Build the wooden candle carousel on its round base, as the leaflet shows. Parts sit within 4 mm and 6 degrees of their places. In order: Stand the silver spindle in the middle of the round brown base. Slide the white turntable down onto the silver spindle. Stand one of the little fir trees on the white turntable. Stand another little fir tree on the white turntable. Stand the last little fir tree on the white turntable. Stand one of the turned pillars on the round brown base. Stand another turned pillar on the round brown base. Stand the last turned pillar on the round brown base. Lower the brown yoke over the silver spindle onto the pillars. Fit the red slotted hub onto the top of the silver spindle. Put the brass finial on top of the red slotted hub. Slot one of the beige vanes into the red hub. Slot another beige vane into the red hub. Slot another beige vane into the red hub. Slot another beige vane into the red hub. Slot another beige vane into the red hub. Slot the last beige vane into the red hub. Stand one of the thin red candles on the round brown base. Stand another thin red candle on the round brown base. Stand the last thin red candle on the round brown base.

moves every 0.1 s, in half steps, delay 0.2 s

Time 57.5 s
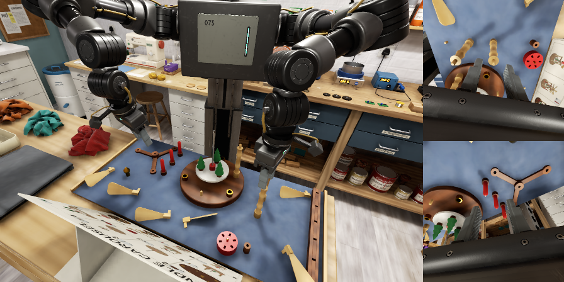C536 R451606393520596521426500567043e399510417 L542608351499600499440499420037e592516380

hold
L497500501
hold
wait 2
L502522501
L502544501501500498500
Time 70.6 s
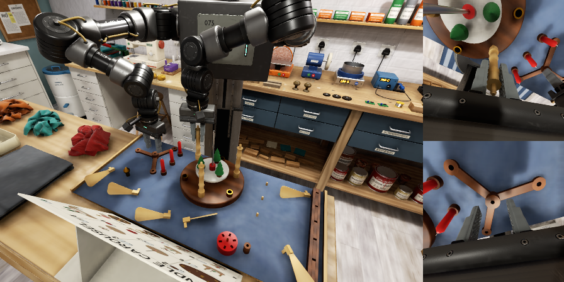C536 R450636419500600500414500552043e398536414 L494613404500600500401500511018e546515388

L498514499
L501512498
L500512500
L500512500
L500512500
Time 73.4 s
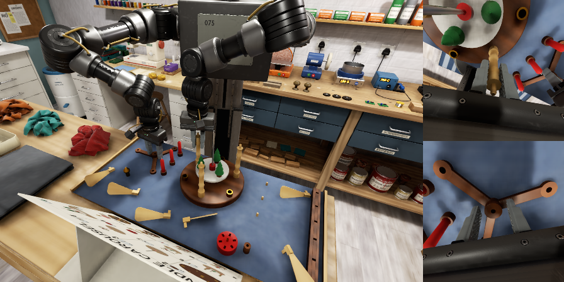C536 R450644419500600500414500552043e398543414 L494620404500600500401500511018e544521388

hold
hold
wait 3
L502502501500500500516
hold
hold
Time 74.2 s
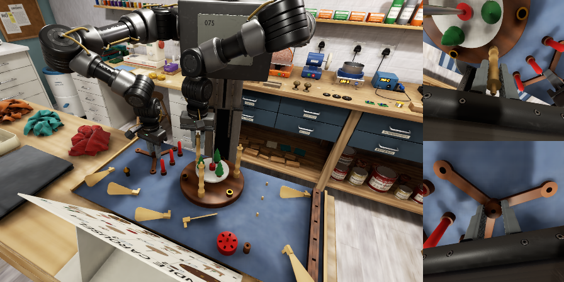C536 R450644419500600501414500552026e398543414 L494620404500600500401500511018e544521388

L500502500
hold
hold
L500492500
L500472500
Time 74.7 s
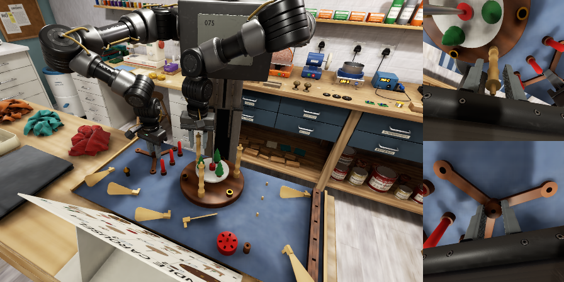C536 R450644419500600501414500552026e398543414 L494620404500600500401500511034e545521388

R500492500 L500446500
R500474500 L500426500
R502446501 L500414494
R502420501 L499408482
R505400498e504398502 L494420452500490500500
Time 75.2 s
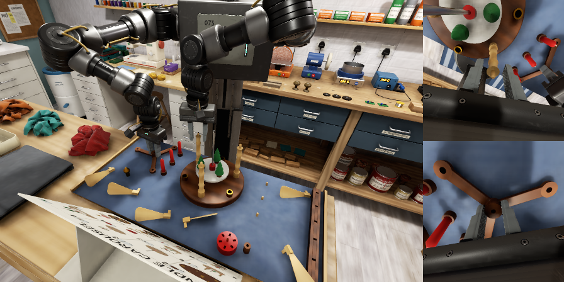C536 R450640419500600501414500552026e398539414 L494607404500600500401500511034e547510389

R514392493500500500500e512384503 L489450413500470504500
R531392483500504500500 L485482390503452508500
R549398471502508501500 L486506384502440510500
R567410459502516501500 L492520390502436510500
R583424452500522500500 L497522399504434510500
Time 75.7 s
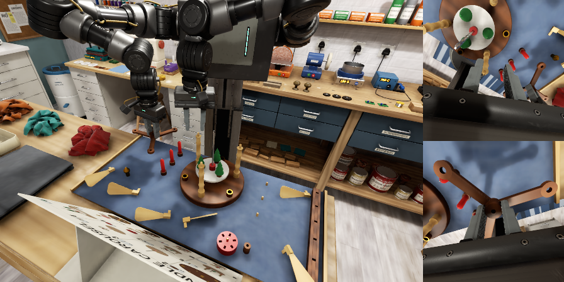C536 R454613417500600500415501553026e403513413 L492593385497600501401497486034e553506388

R592436450500528500500e583432478 L505522405506432511500
R595444449500530500500e586440482 L516520409506432511500
R597446445500532500500e582448484 L525522413506432511536
R597446443499532497500e580454490 L535522415509432510500
R595448444499532497500 L545520419509434510500
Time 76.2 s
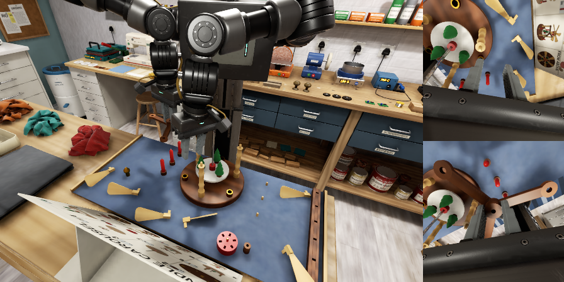C536 R476595404500600500429500571026e424498408 L493597360487599501426491433034e557516384

R594448446498530499500 L555520421511434511500
R593460448500524500500 L561528421513436510500
R588478450500516500500 L567542417513436510500
R568504461500510500500 L561564426511450509500
R535526478498504499500 L549590440507470505500
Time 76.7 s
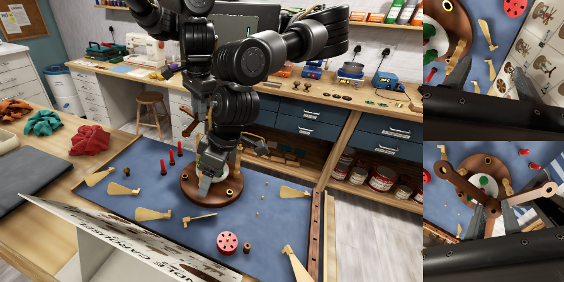C536 R500582390500600500449500586026e447492405 L506603339477597501478496403070e567527380

R508530492 L529606462502488501500
R496518500 L510612482e470568509
L500596496e473556508
L498572499e478540510
L501544498e486522507
